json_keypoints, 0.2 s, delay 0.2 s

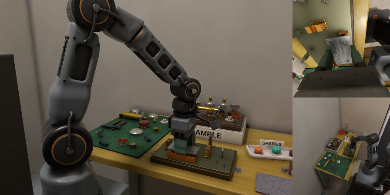R 343 -209 923, 3 0 -100, -100 -2 -3, 50. Base. Camera -324 -426 1261, 86 45 -25, 46 -89 -1
{"arm": {"points": [339.5, -208.8, 1042.9, 377.6, -208.5, 923.9, 307.8, -210.0, 922.1]}, "base": [0.0, 0.0, 0.000]}

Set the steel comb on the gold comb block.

{"arm": {"points": [339.6, -209.0, 1034.7, 373.7, -208.7, 915.5, 311.7, -210.0, 913.9]}}
